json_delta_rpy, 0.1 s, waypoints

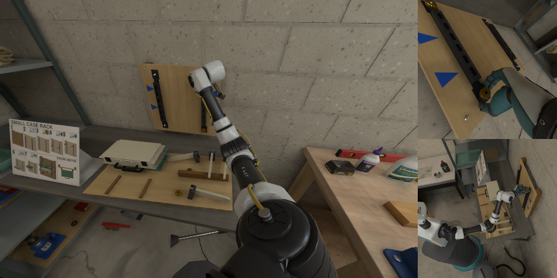R 568 -666 453, 48 -88 -1, 76 42 -50, 41, tips 15 19 124, 24 76 126, 6 74 125, -10 42 58, -22 40 53. Base. Head -51 36. Camera 60 -75 632, 49 -63 -60, -78 -63 2

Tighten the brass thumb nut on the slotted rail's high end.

{"arm": {"position": {"x": -13.2, "y": 19.3, "z": 8.7}, "rotation": {"roll": -0.1, "pitch": 0.0, "yaw": 0.0}, "grip": 0.45, "thumb": {"thumb_x": 0.0, "thumb_y": -1.6, "thumb_z": 0.0}, "index": {"index_x": -0.6, "index_y": 0.0, "index_z": -0.1}, "middle": {"middle_x": 0.0, "middle_y": 2.5, "middle_z": 0.4}, "ring": {"ring_x": 0.0, "ring_y": -1.0, "ring_z": 3.9}, "little": {"little_x": 1.0, "little_y": -0.8, "little_z": 5.0}}, "base": {"forward": 0.0, "left": 0.2, "turn_left": 0.1}, "head": {"pan": 0.8, "tilt": -0.1}}
